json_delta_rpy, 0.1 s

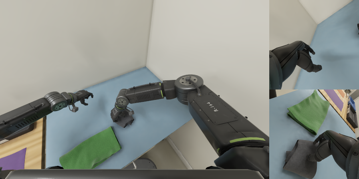R 383 94 234, 12 -23 -97, -44 86 -26, 26, tips 13 13 105, 13 66 105, 6 36 62, -8 34 56, -18 33 50. L 477 297 306, 15 -7 -99, -89 42 -17, 28, tips 13 -12 105, 13 -67 105, 5 -36 63, -8 -34 56, -18 -33 50. Base. Head 0 50. Camera 131 2 834, 64 0 -77, 0 -100 0

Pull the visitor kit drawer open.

{"right": {"position": {"x": 0.0, "y": -2.0, "z": 15.0}, "rotation": {"roll": -0.1, "pitch": 0.1, "yaw": -0.5}}}
